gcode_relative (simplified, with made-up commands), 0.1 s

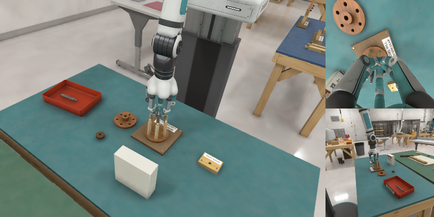R 491 45 93, 0 0 -100, -12 99 0, 3, tips 0 -10 146, 9 -3 146, 5 8 146, -6 7 146, -10 -3 145. Camera 1054 316 617, -70 -33 -63, -49 87 10

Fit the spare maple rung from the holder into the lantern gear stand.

G91 G1 X0.2 Y0.0 Z0.6 A0.0 B0.0 C0.0 S0.0
